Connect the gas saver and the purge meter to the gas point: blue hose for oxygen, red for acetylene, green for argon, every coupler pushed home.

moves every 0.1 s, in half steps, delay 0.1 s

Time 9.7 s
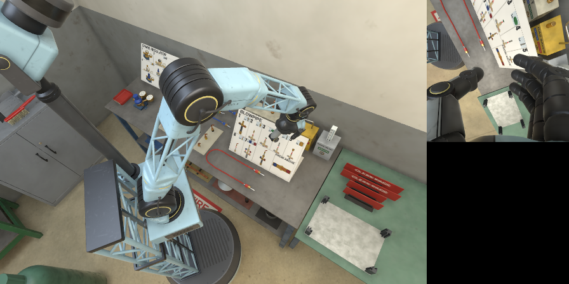C557 R547733404489599513586503551050t500462676i530535678m500535678r470535678e478595347

R493530605478470505500
R490532606480470507500
R489532603480472507500
R489532596481474505500
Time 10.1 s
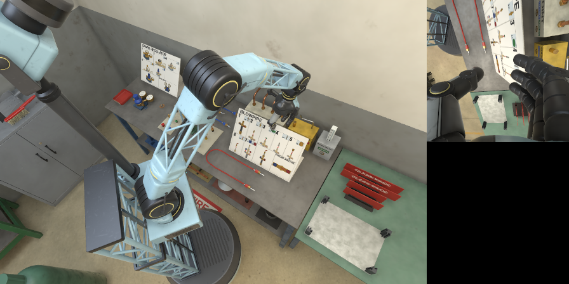C557 R545740426483598494572517568050t500462676i530535678m500535678r470535678e488608367

R491530585482476503500
R493526570486480503500
R494520552489484503500
R496510526
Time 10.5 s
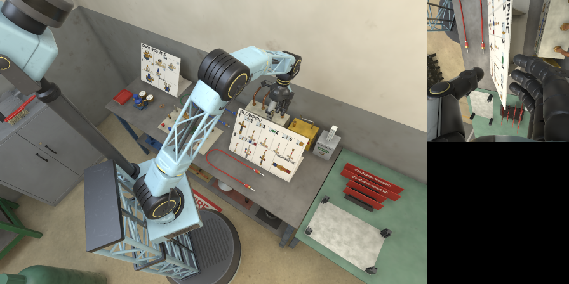C557 R543746443482596478559528576050t500462676i530535678m500535678r470535678e492620383

R498502508
hold
hold
R502522501492500505500t500502500i500498500m500498500r500498500
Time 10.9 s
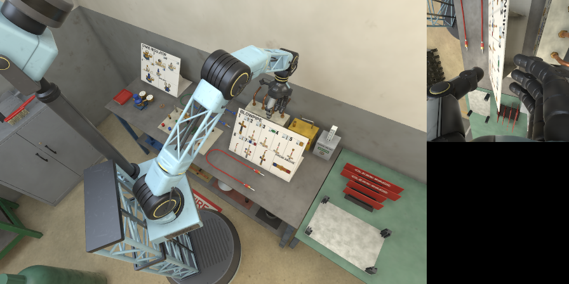C557 R543746445483596476557529577050t500462676i530535678m500535678r470535678e492621384

R503546499484500511500t500505500i500495500m500495500r500495500
R504576498478500517500t500508500i500491500m500491500r500491500
R501590491478500517500t500511500i500490500m500490500r500490500
R490590482483500513500t500504500i500495500m500495500r500495500
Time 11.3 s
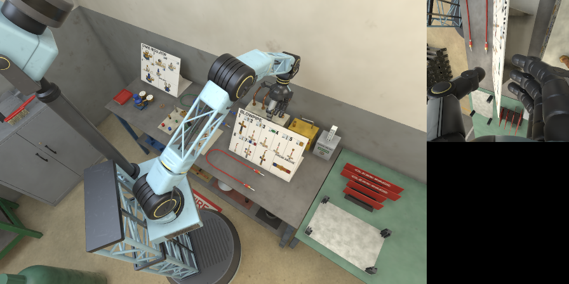C557 R543758444474590465554543572038t500467676i530529678m500529678r470529678e499637393

R480580474491500507500t500504500i500496500m500496500r500496500
R480564474i500499500m500499500r500499500
R484548476t500509498i500495499m500495499r500495499
R492526486t500502500i500499500m500499500r500499500
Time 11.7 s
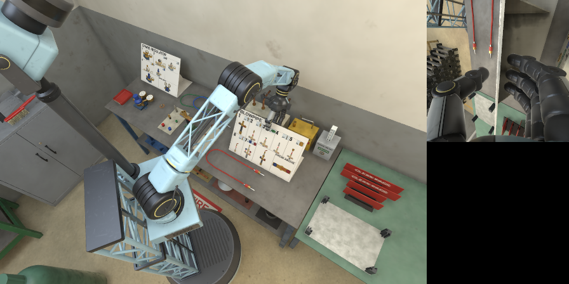C557 R539774439470586460552550569029t500473676i530524678m500524678r470524678e502644395

Rt500504499i500497499m500497499r500497499
R500498500t500498501i500501500m500501500r500501500
Rt500500501i500499501m500499501r500499501
Rt500503501i500497501m500497501r500497501
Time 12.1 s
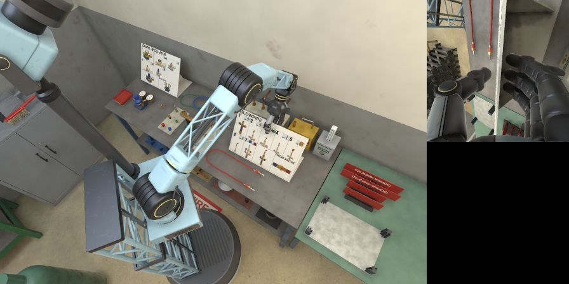C557 R539776438470587460552550569024t500475675i530522678m500522678r470522678e502644395

Ri500496500m500496500r500496500
Rt500505500i500494500m500494500r500494500
Rt500505500i500495500m500495500r500495500
Rt500505500i500495500m500495500r500495500
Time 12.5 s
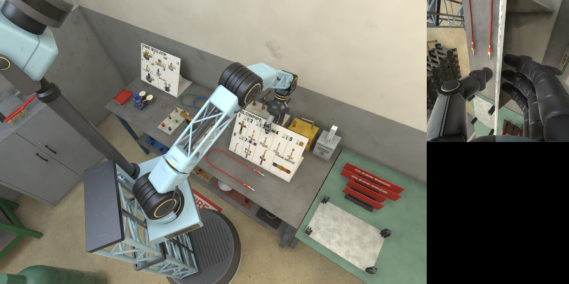C557 R539776438470587460552550569015t500479676i530517678m500517678r470517678e502644395

Rt500505500i500495500m500495500r500495500
Rt500505500i500495500m500495500r500495500
Rt500505500i500495500m500495500r500495500
Rt500505500i500494500m500494500r500494500
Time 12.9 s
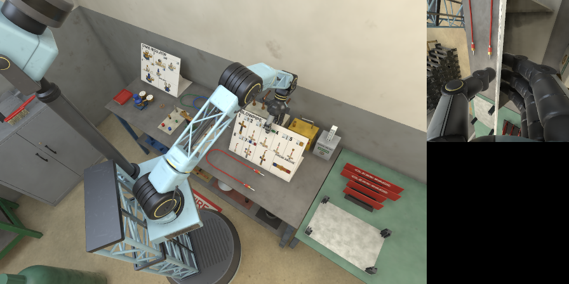C557 R539776438470587460552550569004t500485676i530512678m500512678r470512678e502644395

R500496500t500505500
R500480500t500506497i500496498m500496498r500496498
R500462500t500519490i500490495m500490495r500490495
R498450499t500530481i500484491m500484491r500484491
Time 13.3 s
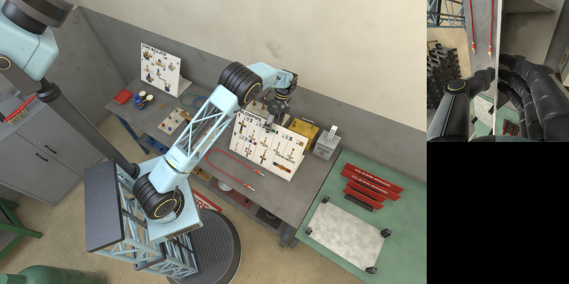C557 R539773438470587460552550570000t500487676i530509679m500509679r470509679e502643395

R499450497t500533480i500482491m500482491r500482491
R500468500t500533479i500482491m500481491r500481491
R500488500497500501500t500532480
hold
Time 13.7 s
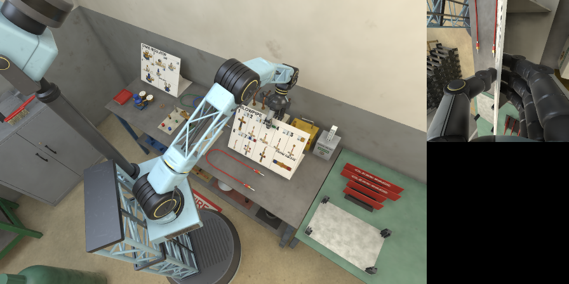C557 R539765438470587461552549570000t500489675i530509678m500509678r470509678e499637393

Rt500531481i500481491
R499494497
R499468497
R502442497499498502500
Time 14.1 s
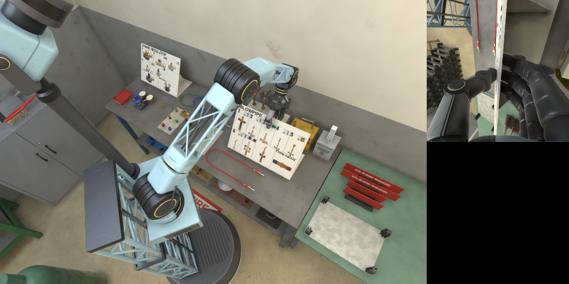C557 R539763438470587460552550569000t500489675i530509678m500509678r470509678e499636393

R505430487499496502500
R510436476499492502500
R519450460499486502500
R524466444499482502500
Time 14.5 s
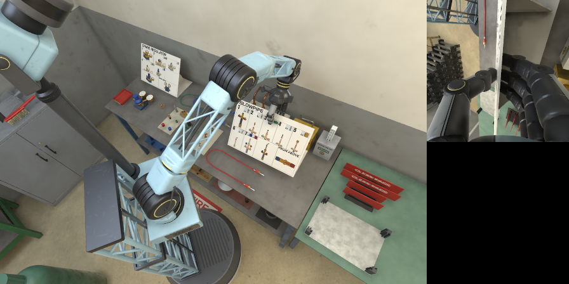C557 R541751435472587459549550572000t500489675i530509678m500509678r470509678e496630389

R533482426497476501500
R538492413497470501500
R542496406497468501500
R542494402497468501500
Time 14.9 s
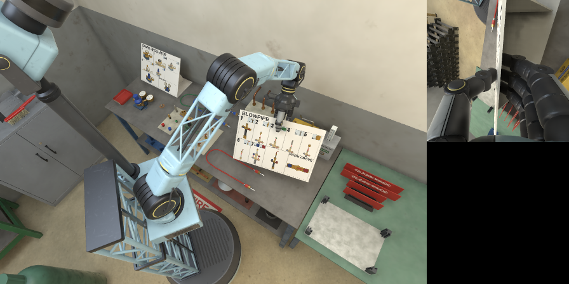C557 R549748415481586453531551580000t500489675i530509678m500509678r470509678e496622380

R544494400498468499500
R543496402498468499500
R543496402497468501500
R544496403497466501500e499472448
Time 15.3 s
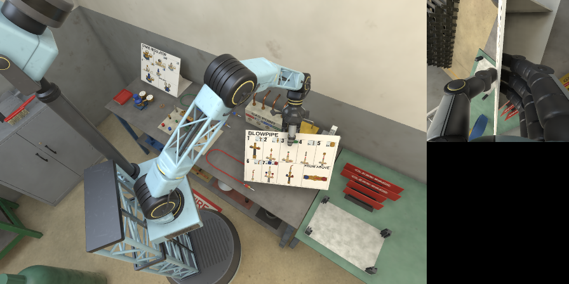C557 R557747397491586450514551585000t500489675i530509678m500509678r470509678e495616372

R544494403498466499500
R544494400498468499500
R541494401498468499500
R542496402498468499500
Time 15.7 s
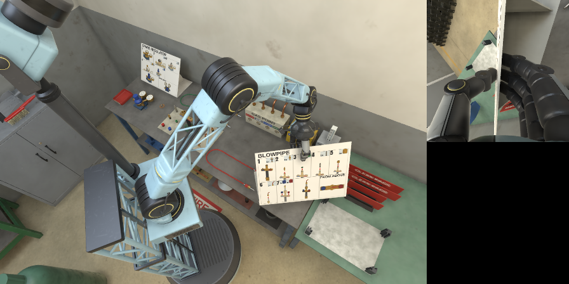C557 R567747375504586448493552585000t500489675i530509678m500509678r470509678e494611361

R544496400498466499500
R544496400498466499500
R543494402498468499500
R543494402498468499500
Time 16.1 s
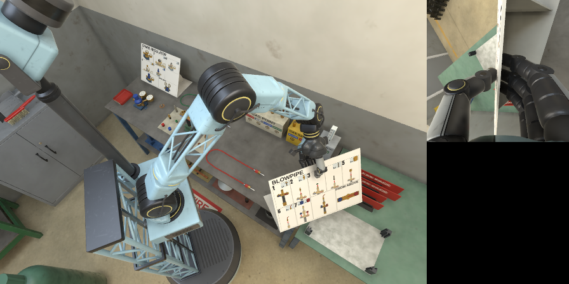C557 R577746353516585450472552581000t500489675i530509678m500509678r470509678e492606351

R543494402499468497500
R544494400499468497500
R542496399498466499500
R544496400498466499500
